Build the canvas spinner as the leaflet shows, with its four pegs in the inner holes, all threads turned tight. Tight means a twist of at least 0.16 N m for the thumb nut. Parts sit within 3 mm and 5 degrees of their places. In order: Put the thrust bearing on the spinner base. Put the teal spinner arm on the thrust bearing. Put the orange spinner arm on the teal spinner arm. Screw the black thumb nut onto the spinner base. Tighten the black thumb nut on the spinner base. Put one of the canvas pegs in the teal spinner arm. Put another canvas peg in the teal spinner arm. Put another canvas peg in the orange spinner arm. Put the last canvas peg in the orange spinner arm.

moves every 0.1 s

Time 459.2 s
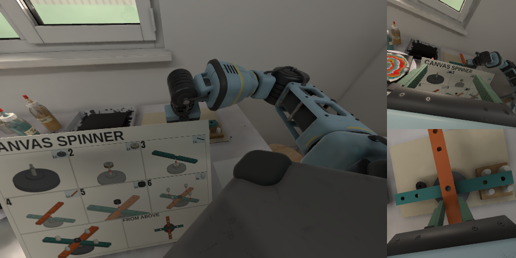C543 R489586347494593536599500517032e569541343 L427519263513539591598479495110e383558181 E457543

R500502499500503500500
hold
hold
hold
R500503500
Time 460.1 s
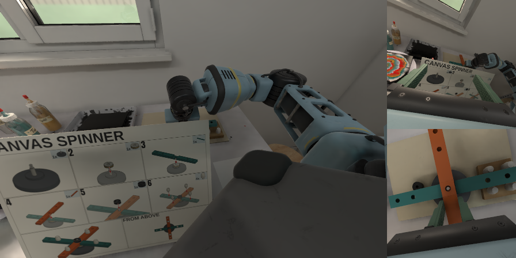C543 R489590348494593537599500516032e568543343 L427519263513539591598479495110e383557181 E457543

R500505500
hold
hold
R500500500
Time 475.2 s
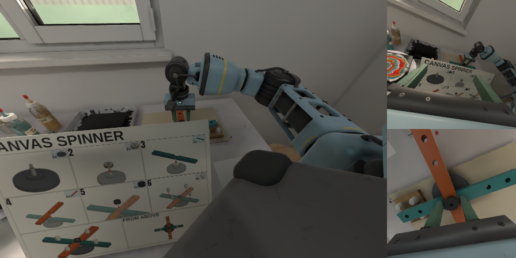C543 R488587355500600500401500489042e564543343 L427519263513539591598479495110e383557181 E457543

R500500500500445500500
R500500500500445500500e500497500
R500500500500449500500
R500500500500469500500
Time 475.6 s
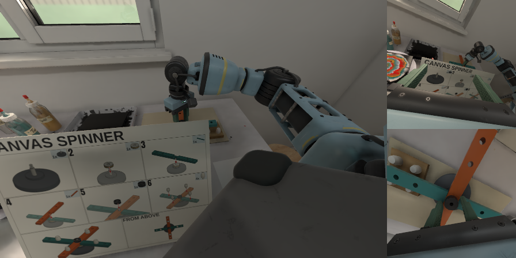C543 R488587355500600500436500423042e563543344 L427519263513539591598479495110e383557182 E457543

R500501500500489500500
R500500500
R500500500500500500481
hold
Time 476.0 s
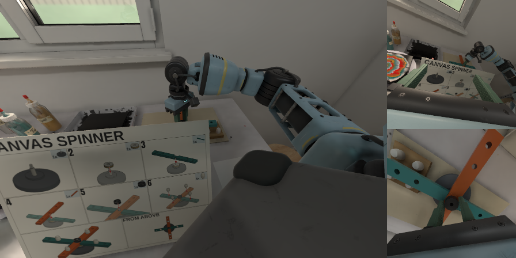C543 R488587355500600500440500420032e563543343 L427519263513539591598479495110e383558181 E457543

R500500500
hold
R500500500500504500500
R500500500500524500500
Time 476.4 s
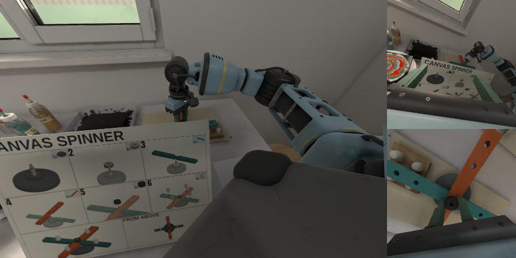C543 R488587355500600500434500425031e563543343 L427519263513539591598479495110e383558181 E457543

R500500500500544500500
R500500500500553500500
R500500500500555500500e501498500
R500500500500555500500
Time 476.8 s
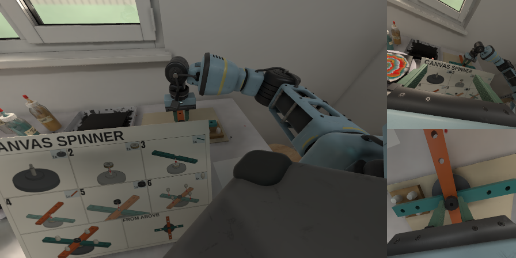C543 R488587355500600500400500495031e564543343 L427519263513539591598479495110e383557181 E457543

R500500500500555500500
R500500500500555499500
R500500500500555499500
R500500500500555500500e500498500
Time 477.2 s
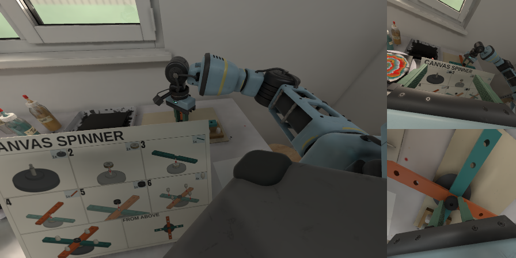C543 R488588355500600500429500571031e564543343 L427519263513539591598479495110e383557181 E457543

R500500500500555500500
R500500500499555499500
R500500500499555499500
R500500500500555500500e501498500
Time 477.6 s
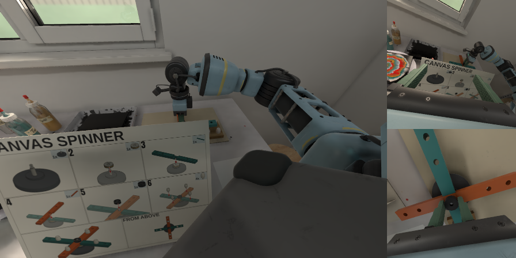C543 R488588355500600500505500600031e564543343 L427519263513539591598479495110e383558181 E457543

R500500500500555500500
R500500500499555500500
R500500500499555500500
R500500500500554500500
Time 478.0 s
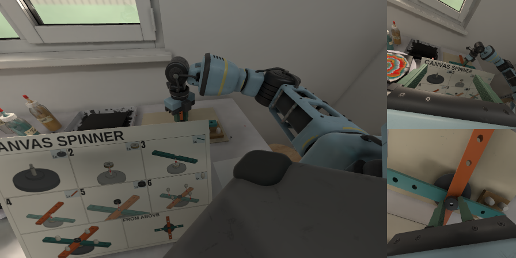C543 R488588355500600501578500563031e564543343 L427519263513539591598479495110e383557181 E457543

R500500500499554500500e500498500
R500500500499555500500
R500500500500556500500
R500500500500555500500
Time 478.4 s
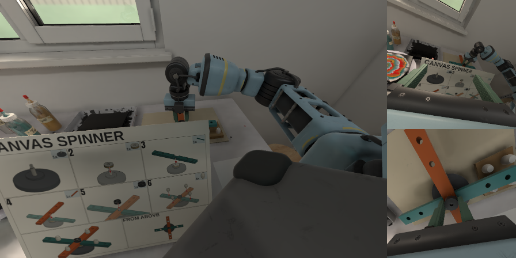C543 R488588355500600501599500484031e564543343 L427519263513539591598479495110e383558181 E457543

R500500500500555500500
R500500500500555500500e500498500
R500500500499555500500
R500500500499555500500
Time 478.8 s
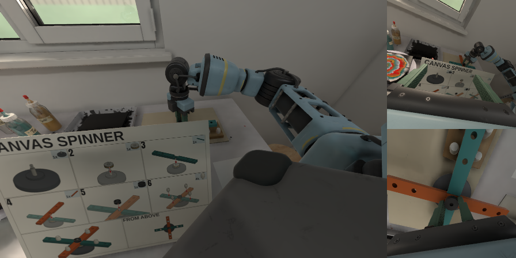C543 R488588355500600501555501416031e564543343 L427519263513539591598479495110e383558181 E457543

R500500500500551499500
R500500500500531499500
R500500500499511500500
hold
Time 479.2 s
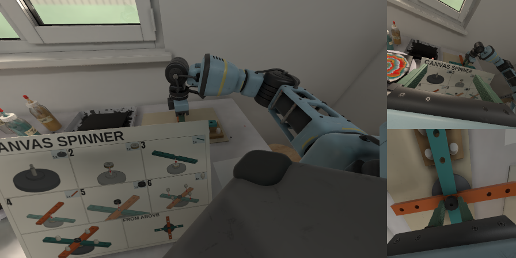C543 R487588355500600501519501402031e564544343 L427519263513539591598479495110e383558181 E457543

hold
R500500500500500500511
hold
hold
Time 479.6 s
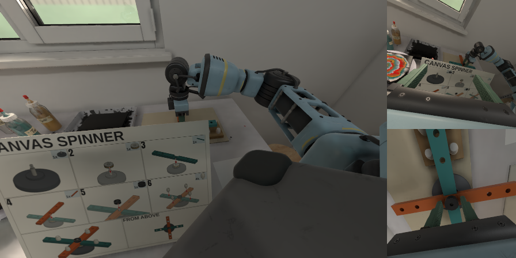C543 R488588355500600501519501402042e564544343 L427519263513539591598479495110e383558181 E457543

hold
R500500500499487500500
R500500500500465500500e501497500
R500500500500450500500
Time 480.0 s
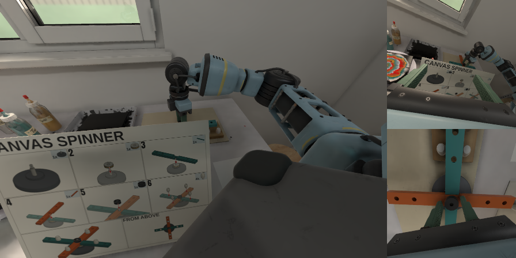C543 R488588355500600501551501414042e564543343 L427519263513539591598479495110e383558181 E457543

R500500500500446500500
R500500500500446500500
R500500500500445500500
R500500500500445501500e501498500
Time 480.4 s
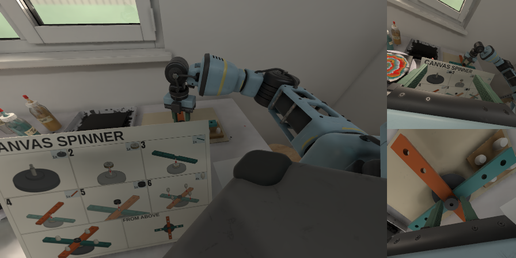C543 R487588355500600500598500480042e563544343 L427519263513539591598479495110e383558181 E457543

R500500500500446501500
R500499500500445500500
R500500500500445500500
R500500500500445501500
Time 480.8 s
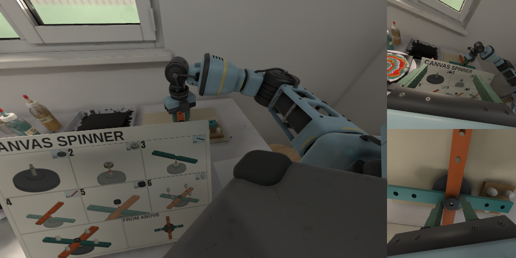C543 R488588355500600500580500559042e563543343 L427519263513539591598479495110e383558181 E457543

R500500500500445501500e501497500
R500500500500445500500
R500500500500445500500
R500500500500445501500
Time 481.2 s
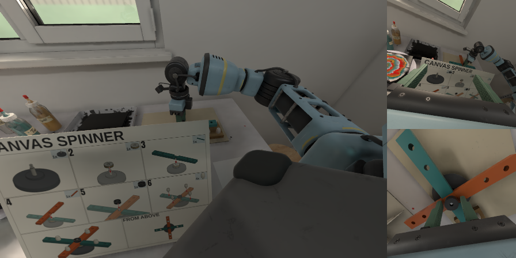C543 R488588355500600500510500600042e563543343 L427519263513539591598479495110e383558181 E457543

R500500500500445501500
R500500500500445500500e500498500
R500500500500446500500
R500500500500446501500
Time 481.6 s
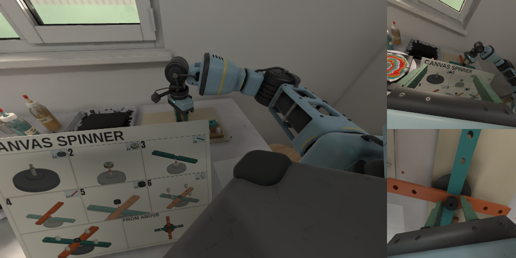C543 R488588355500600500433500574042e564543344 L427519263513539591598479495110e383558182 E457543

R500500500500446501500
R500500500500445500500
R500500500500445500500e500497500
R500500500500445500500
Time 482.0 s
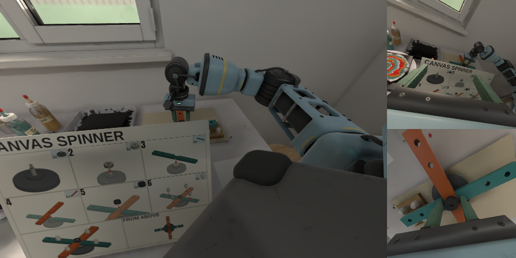C543 R488588355500600500400500499042e564543343 L427519263513539591598479495110e383558181 E457543

R500500500500445500500
R500501500500445500500
R500500500500445501500
R500499500500458501500
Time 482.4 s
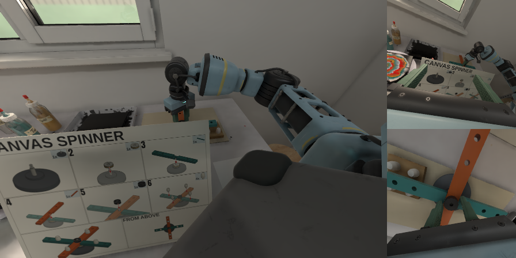C543 R488588355500600500431500427042e564543343 L427519263513539591598479495110e383558181 E457543

R500500500500480500500
hold
R500500500500499500500
R500500500500500500481
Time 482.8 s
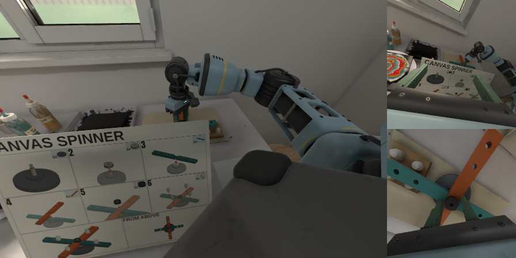C543 R488588355500600500440500420042e564544343 L427519263513539591598479495110e383558181 E457543

hold
hold
R500500500
R500500500500512500500e501496500
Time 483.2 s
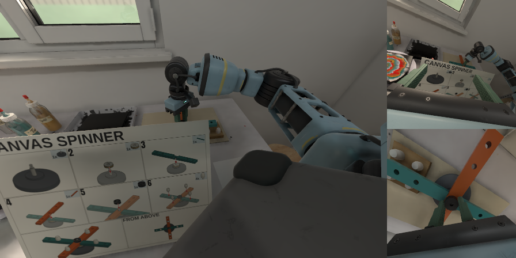C543 R488588355500600500437500422031e563544343 L427519263513539591598479495110e383558181 E457543

R500500500500535500500
R500500500500550500490
R500500500500554499500
R500500500500555499500
